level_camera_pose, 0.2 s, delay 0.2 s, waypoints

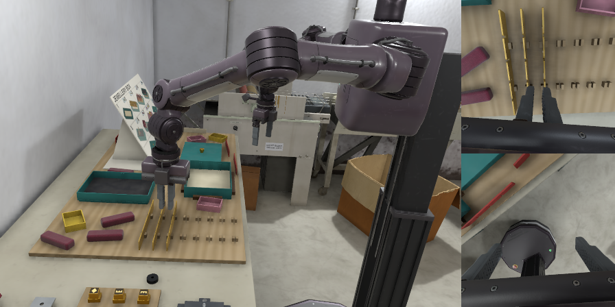R 151 478 1324, 0 100 0, 50 0 87, 110. L -136 493 824, 0 100 0, 99 0 -11, 12. Base. Camera 592, 2 38 92, 100 -6 0
R538619581500600500550500587110 L466623456500600500599500489012 B500500500

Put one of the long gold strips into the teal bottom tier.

R538619581500600499550500587110 L466623456500600500599500489011 B565413548
